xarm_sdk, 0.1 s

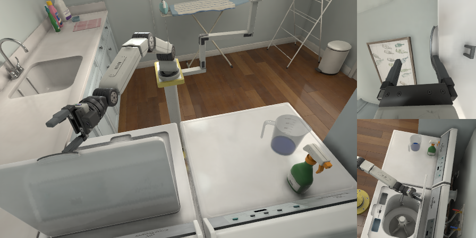R 847 -290 452, 91 -37 19, 21 0 -98, 68. Camera 1185 -43 773, -71 4 -70, 15 98 -10
arm.set_servo_cartesian([847.0, -290.2, 451.6, -78.8, 4.2, -111.1])
arm.set_gripper_position(845)

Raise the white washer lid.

arm.set_servo_cartesian([869.6, -288.4, 450.4, -78.2, 4.6, -110.5])
arm.set_gripper_position(850)
